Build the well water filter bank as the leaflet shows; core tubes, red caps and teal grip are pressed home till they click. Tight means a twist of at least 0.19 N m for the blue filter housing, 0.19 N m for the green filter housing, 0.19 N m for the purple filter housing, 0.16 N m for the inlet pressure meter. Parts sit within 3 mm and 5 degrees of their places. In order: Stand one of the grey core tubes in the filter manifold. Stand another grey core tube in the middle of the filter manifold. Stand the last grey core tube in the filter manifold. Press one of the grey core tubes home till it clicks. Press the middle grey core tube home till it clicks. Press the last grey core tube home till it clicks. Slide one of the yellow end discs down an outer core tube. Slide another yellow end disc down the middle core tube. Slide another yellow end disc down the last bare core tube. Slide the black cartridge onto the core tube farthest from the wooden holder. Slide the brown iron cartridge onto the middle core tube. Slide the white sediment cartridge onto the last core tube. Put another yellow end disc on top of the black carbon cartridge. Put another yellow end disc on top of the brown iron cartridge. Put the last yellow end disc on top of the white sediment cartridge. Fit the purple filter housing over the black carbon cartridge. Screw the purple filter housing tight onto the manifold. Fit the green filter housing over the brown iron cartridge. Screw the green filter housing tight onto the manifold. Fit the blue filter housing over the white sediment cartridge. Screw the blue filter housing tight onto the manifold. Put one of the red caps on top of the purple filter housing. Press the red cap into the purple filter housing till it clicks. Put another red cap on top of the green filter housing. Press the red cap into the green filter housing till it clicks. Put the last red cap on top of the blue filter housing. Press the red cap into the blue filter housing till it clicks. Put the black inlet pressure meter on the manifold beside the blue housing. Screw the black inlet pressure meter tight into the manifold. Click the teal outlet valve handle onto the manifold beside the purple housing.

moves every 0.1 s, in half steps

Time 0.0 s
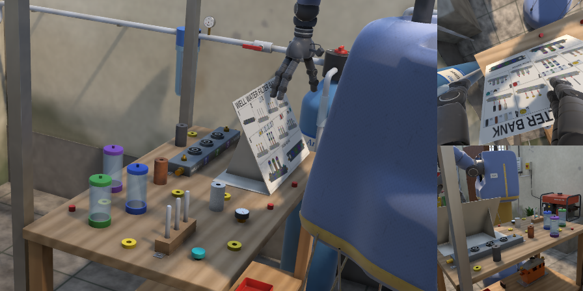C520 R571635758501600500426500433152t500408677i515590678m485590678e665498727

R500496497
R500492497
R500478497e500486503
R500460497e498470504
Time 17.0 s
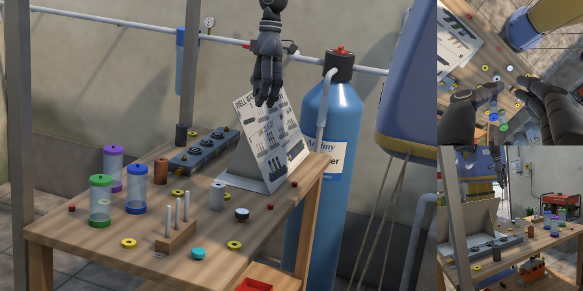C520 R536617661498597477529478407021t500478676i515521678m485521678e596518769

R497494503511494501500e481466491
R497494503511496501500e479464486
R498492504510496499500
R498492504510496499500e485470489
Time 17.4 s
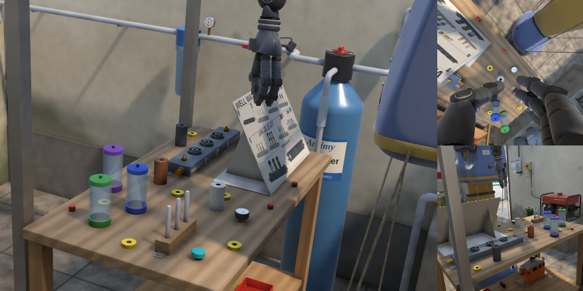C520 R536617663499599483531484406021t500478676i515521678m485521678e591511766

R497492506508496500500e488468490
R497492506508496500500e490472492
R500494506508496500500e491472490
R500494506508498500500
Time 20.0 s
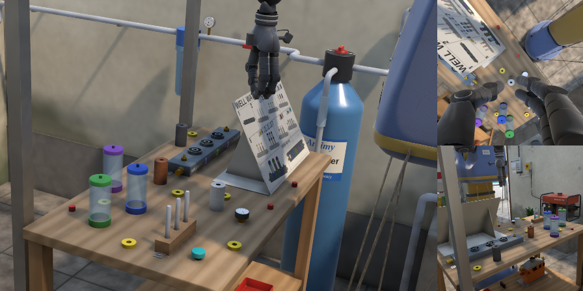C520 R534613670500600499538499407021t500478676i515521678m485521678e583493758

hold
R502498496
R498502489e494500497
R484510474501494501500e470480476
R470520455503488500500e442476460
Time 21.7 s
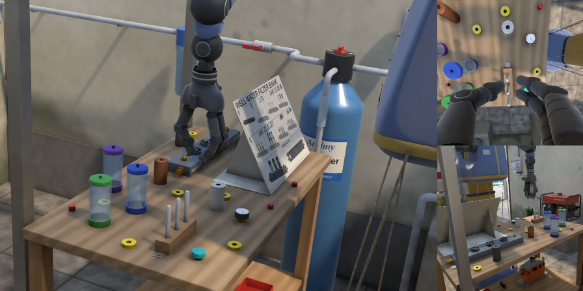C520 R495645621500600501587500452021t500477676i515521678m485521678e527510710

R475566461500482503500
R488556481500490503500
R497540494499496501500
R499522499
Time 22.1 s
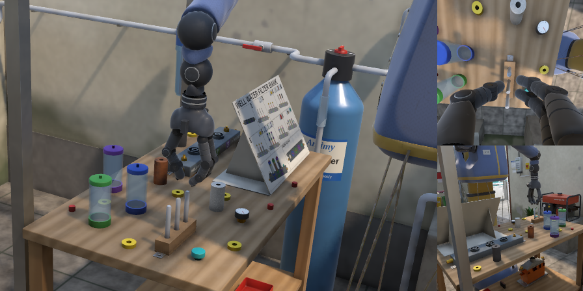C520 R491657615500600500592500460021t500477676i515521678m485521678e523519704

R501512499
hold
R500500497
hold
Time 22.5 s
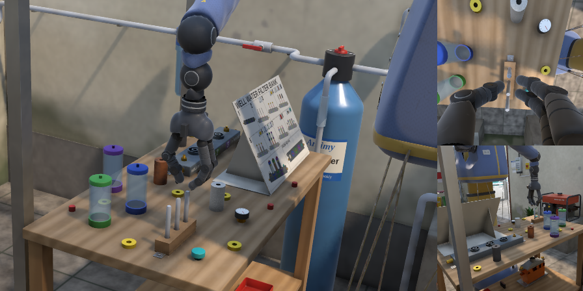C520 R491659615500600500592500460021t500477676i515521678m485521678e522521704

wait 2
R503498497
hold
R503498497
hold
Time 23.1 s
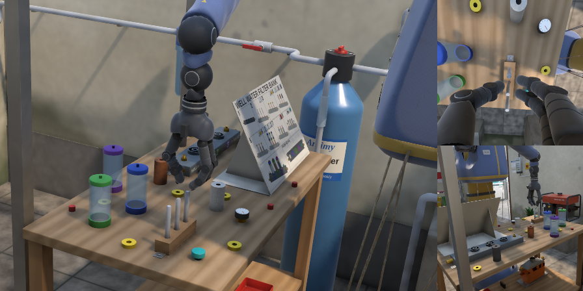C520 R492659615499600500592500460021t500477676i515521678m485521678e523521704

hold
R500512503t500502500i500498500m500498500
R497526506e499512499
R498538504t500505499i500496499m500496499e493522495
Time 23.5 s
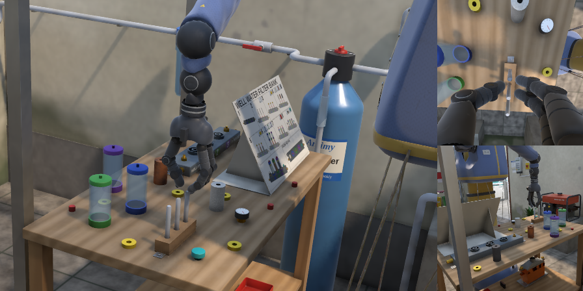C520 R491663617500600500592500460018t500479676i515519678m485519678e522522704

R499542499500498500500t500501500i500499500m500499500
R500542497t500505499i500496499m500496499
R500536497t500503501i500497501m500497501
R500522497t500504500i500496500m500496500
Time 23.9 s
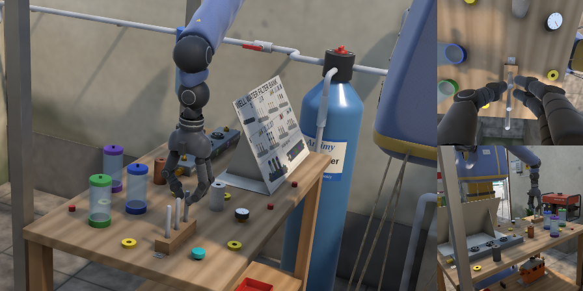C520 R491672617500600500592500460010t500483676i515516678m485516678e522528703

Rt500503501i500496501m500496501
Rt500505500i500495500m500495500
R503498497i500495500m500495500
Rt500499500i500500499m500494500
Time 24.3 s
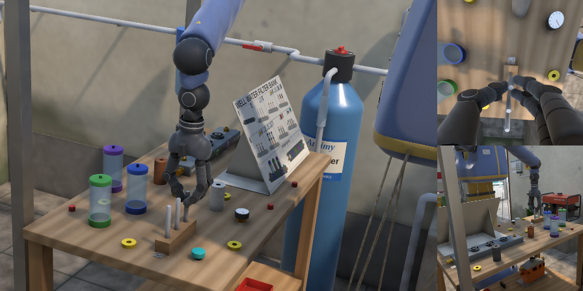C520 R491672617500600500592500460003t500486677i515514679m485511678e522529703

Rt500502499i500497499m500499500
Rt500505498i500495498m500498499
R500498497t500510496i500492497m500496497
Rt500511496i500491497m500495497
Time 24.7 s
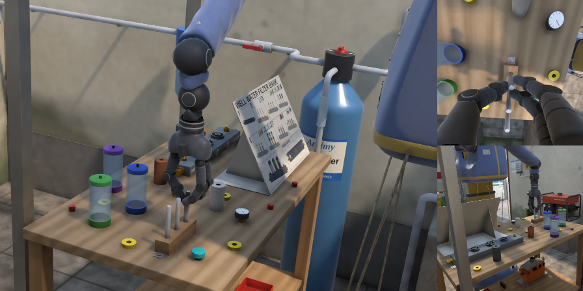C520 R491672617500600500592500460000t500488676i515514678m485507677e522529703

Rt500509496
Ri500490496
Ri500489496
hold
R499498499
hold
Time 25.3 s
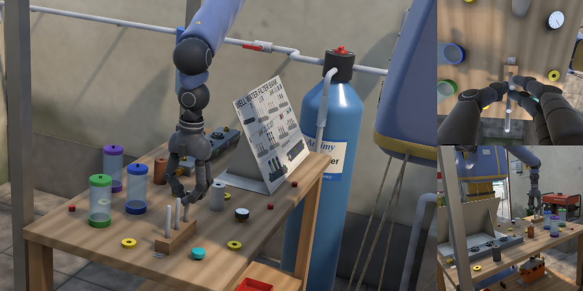C520 R491672617500600500592500460000t500489676i515514679m485505675e522529703

hold
hold
R502478496
R502458496
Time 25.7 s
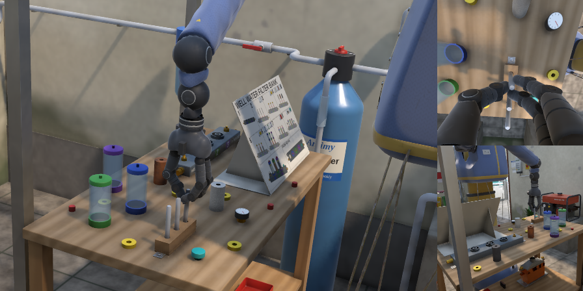C520 R491671617500600500592500460000t500489676i515514679m485505675e522528703

R501446499
R503448506
R500452535
R498462566501500499500e531466552
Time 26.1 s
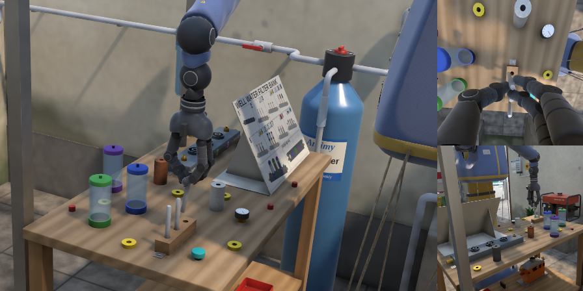C520 R491659622499600500592501460000t500489676i515514679m485505675e524521707

R498474593e542468567
R499482603e550476576
R499488609e553484573
R499494609501500499500e555488572
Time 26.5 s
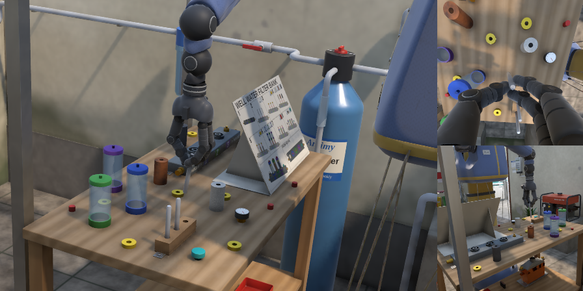C520 R491656644500600500592500461000t500489676i515514679m485505675e535515722

R496494606e552490563
R496492606503502497500e554490565
R499494606e552490558
R499494606501500499500e555490558
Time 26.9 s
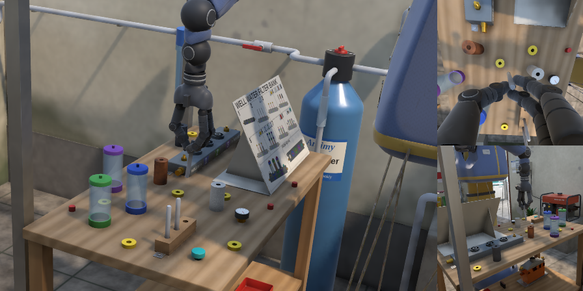C520 R491655665501600501592499460000t500489676i515514679m485505675e546512735

R501496608t500506498i500488495e554492551
R502492609501500499500
R505494606
R506492605501500499500
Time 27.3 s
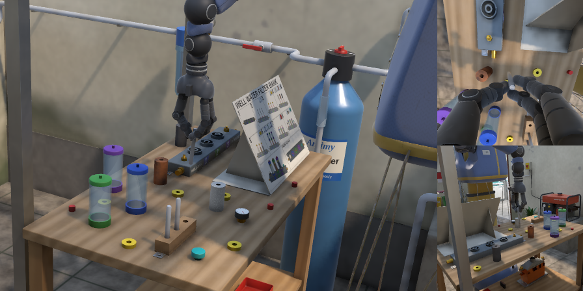C520 R492655691502600501592498460000t500489676i515514679m485505675e559510746

R510494607503500497500e548496538
R513494607
R515492605e560524545
R519494607501500499500
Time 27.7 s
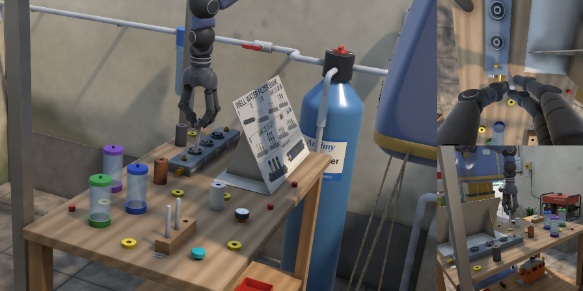C520 R495654714504600501592497460000t500489676i515514679m485505675e571510755

R520494606
R522494604501500499500
R523492603
R523492603e555526531
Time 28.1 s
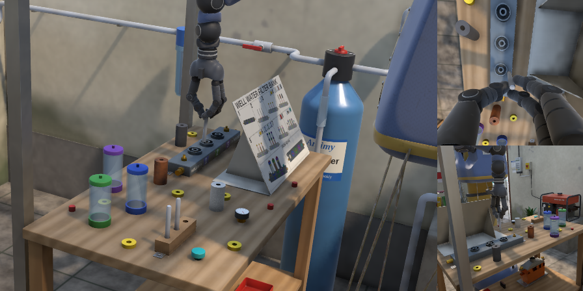C520 R500653737505600501592496460000t500489676i515514679m485505675e584512763

R525492602501500499500
R526494606
R523492606
R526494606503500497500
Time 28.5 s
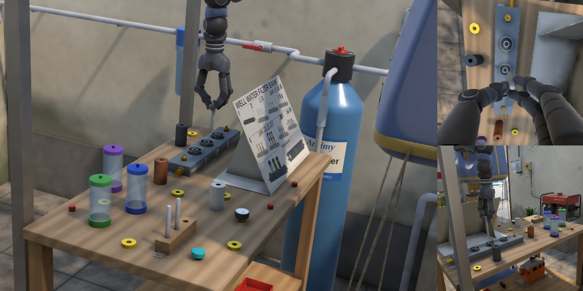C520 R505653760505600501592495460000t500489676i515514679m485505675e595515768

R526492603
R524494597e517500506
R518506573e510510505
R511518544e504530504
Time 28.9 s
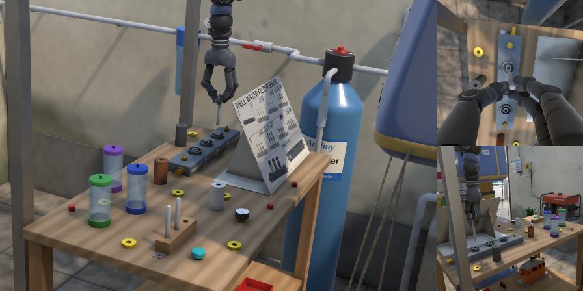C520 R510654779506600501592495460000t500489676i515514679m485505675e600515770

R506522519e500538503
R503520503e494530500
R502512496e494522500
R502504496
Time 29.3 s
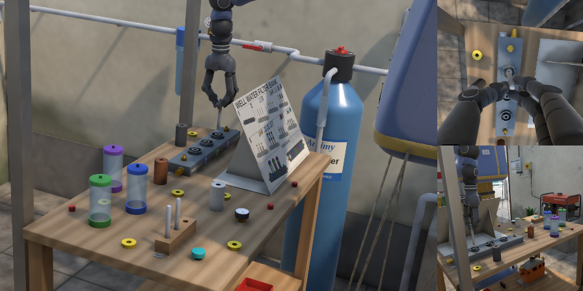C520 R511658780507600502592495460000t500489676i515514679m485505675e601520771

hold
R502500496
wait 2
R500496497
hold
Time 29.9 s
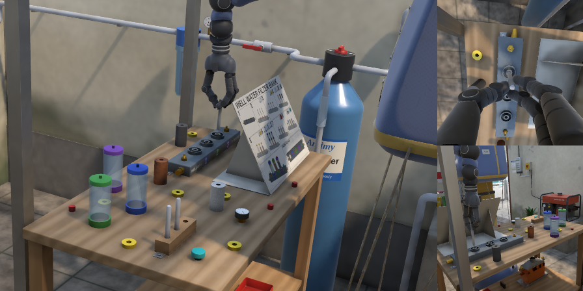C520 R511658780506600502592495460000t500489676i515514679m485505675e601520771

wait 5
R502498496
R502500496497500500500
R500502497494500500500
R500504497
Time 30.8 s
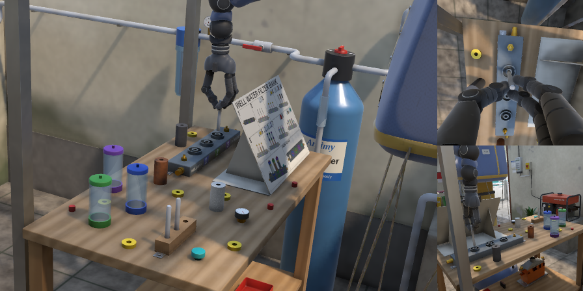C520 R510659780506600499592494460000t500489676i515514679m485505675e601521771

R502506496
R502504496
R500504497
R500504497
